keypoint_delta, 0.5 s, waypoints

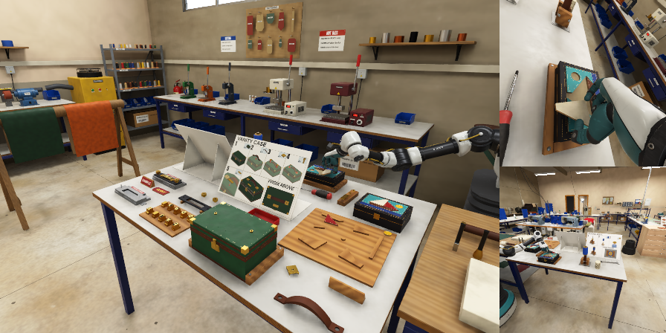R 406 557 1320, -4 100 0, -36 -1 93, 26, tips 17 19 107, 17 74 108, 7 45 63, -10 43 56, -22 42 51. Base. Camera 1457, 0 37 93, 100 0 0

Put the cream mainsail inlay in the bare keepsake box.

R499514533489499515509499489t501507499i501493498m500500501r500500501l501500501 B500500500
